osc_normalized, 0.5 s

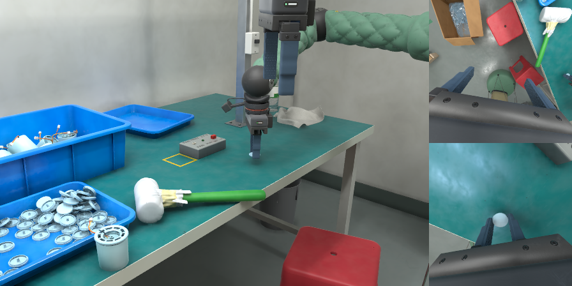R 629 -317 786, 0 0 -100, 0 -100 0, 32. L 682 168 1094, 0 0 -100, 0 -100 0, 110. Camera 811 760 1206, -6 -94 -34, -100 6 1

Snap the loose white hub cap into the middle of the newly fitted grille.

[0.011, 0.012, 0.782, 0.000, 0.000, 0.000, 0.61, -0.002, 0.002, 0.001, 0.000, 0.000, 0.000, -1.00]
